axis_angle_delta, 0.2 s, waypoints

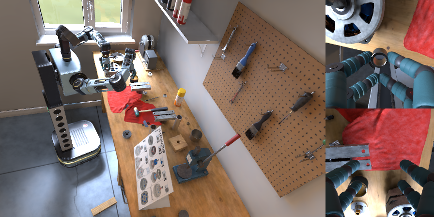R 462 -174 201, 0 0 -100, -96 29 0, 58, tips 19 -37 131, 19 38 131, -19 38 131, -19 -38 131. L 347 25 159, 0 5 -100, -1 -100 -5, 18, tips 18 17 130, 19 -17 131, -19 -6 127, -19 6 127. Base. Camera -183 -1329 1281, 48 49 -72, 83 -53 19

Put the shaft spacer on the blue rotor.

right position: 0.0 0.0 0.0; gripper: 5.9; thumb: 0.0 0.0 0.0; index: 0.0 0.0 0.0; middle: 0.0 0.0 0.0; ring: 0.0 0.0 0.0
left position: 4.4 3.6 3.7; rotation: -0.11 -0.01 0.99 13.1; gripper: 0.3; thumb: 0.0 -1.3 -0.5; index: 0.0 2.1 -0.9; middle: 0.0 0.8 -0.4; ring: 0.0 -0.8 -0.4
